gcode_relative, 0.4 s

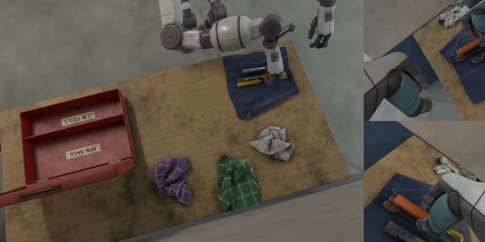R 828 80 841, -1 -1 -100, 99 -13 -1, 17, tips 22 40 153, 30 78 154, 6 77 154. L 745 319 894, 2 0 -100, -99 10 -2, 26, tips 21 -35 154, 30 -81 155, 6 -81 155. Base. Camera 1279 -448 2020, -29 5 -96, 30 95 -4

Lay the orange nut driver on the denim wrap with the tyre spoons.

T1 G91 G1 X0.2 Y-1.2 Z-7.7 A0.0 B0.0 C0.0 S2.7
T2 G91 G1 X0.0 Y0.0 Z0.0 A0.0 B0.0 C0.0 S25.1
